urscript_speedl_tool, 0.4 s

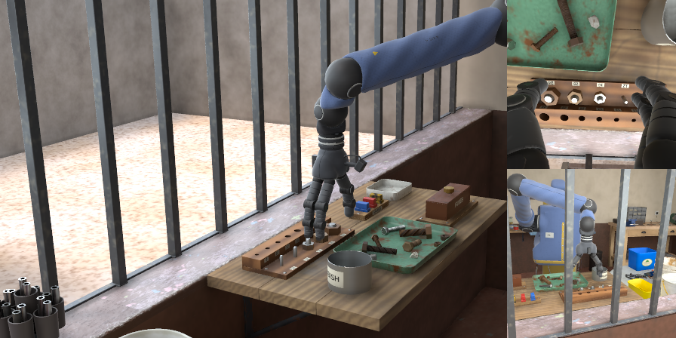R 163 596 1668, 0 100 1, -58 0 -81, 142, tips 0 -83 177, 15 81 179, -15 82 179. Base. Camera 684, -1 27 96, 100 4 0

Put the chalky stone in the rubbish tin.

speedl(in_tool([0.250, -0.099, 0.005, 0.00, -0.01, 0.09]), a=5)
rq_move(62)
set_thumb([0.000, 0.021, 0.001])
set_index([0.000, -0.034, 0.001])
set_middle([0.000, -0.034, 0.001])
set_base([0.000, 0.000, 0.000])
